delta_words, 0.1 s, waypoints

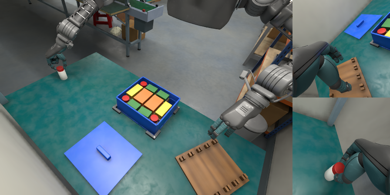R -439 551 682, 1 100 0, -96 1 -29, 19, tips 15 22 125, 15 69 126, 6 43 74, -10 40 66. L 301 452 275, 0 100 -1, 82 0 57, 70, tips 15 -4 124, 24 -89 126, 7 -89 126, -10 -40 66. Base. Camera 630, 6 74 67, 100 -8 0

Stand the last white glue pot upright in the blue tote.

R left 1 close 15t501512497i502489497m500500497r500500497 L right 0t500500500i500500500m500500500r500500500 B500500500
